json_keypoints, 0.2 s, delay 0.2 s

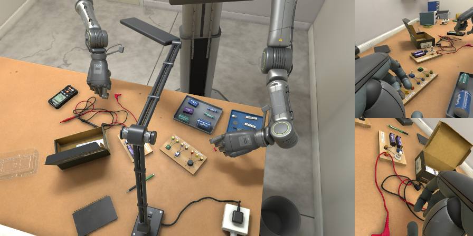R 323 -490 63, 2 -2 -100, 99 -11 2, 10, tips 21 36 127, 21 76 129, 7 52 88, -12 48 78, -26 46 70. L 620 -20 95, -45 -29 -85, -27 95 -18, 27, tips 19 -24 128, 19 -87 130, 8 -52 88, -12 -48 78, -26 -47 71. Camera 1065 -216 960, -54 3 -84, 8 100 -1
{"right": {"points": [320.8, -487.0, 182.6, 307.8, -488.2, 62.3, 337.5, -491.5, 62.9], "thumb": [20.5, 36.1, 127.4], "index": [20.9, 75.6, 129.0], "middle": [7.0, 51.9, 87.6], "ring": [-11.8, 47.8, 78.0], "little": [-25.6, 46.3, 70.4]}, "left": {"points": [673.8, 15.2, 196.2, 613.5, 2.8, 90.5, 626.2, -42.0, 99.1], "thumb": [19.4, -24.4, 128.1], "index": [19.4, -86.8, 129.7], "middle": [7.7, -52.2, 87.9], "ring": [-11.6, -47.5, 78.1], "little": [-25.6, -46.7, 70.8]}}

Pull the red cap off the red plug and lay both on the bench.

{"right": {"points": [340.7, -486.1, 177.8, 342.8, -500.1, 58.1, 365.0, -495.4, 60.1], "thumb": [20.7, 37.1, 128.1], "index": [21.1, 73.7, 130.2], "middle": [7.3, 51.6, 88.8], "ring": [-11.7, 47.7, 79.2], "little": [-25.1, 46.3, 71.4]}, "left": {"points": [673.8, 15.2, 196.1, 613.6, 2.9, 90.4, 626.3, -42.1, 99.0], "thumb": [19.5, -24.5, 128.1], "index": [19.9, -87.0, 129.7], "middle": [7.7, -52.3, 88.0], "ring": [-11.6, -46.9, 77.4], "little": [-25.5, -46.5, 70.2]}}
